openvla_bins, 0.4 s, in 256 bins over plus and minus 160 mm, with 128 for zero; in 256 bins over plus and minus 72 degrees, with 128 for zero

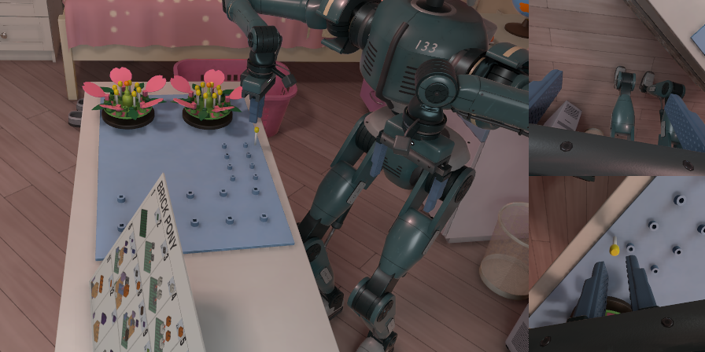R -22 -156 1435, -10 79 61, -38 54 -75, 21. L 246 19 999, -10 78 61, -66 -51 55, 110. Base. Camera 858, 10 -78 -61

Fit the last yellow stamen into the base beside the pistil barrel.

131 133 132 128 128 128 49 128 128 128 128 128 128 255 128 128 128
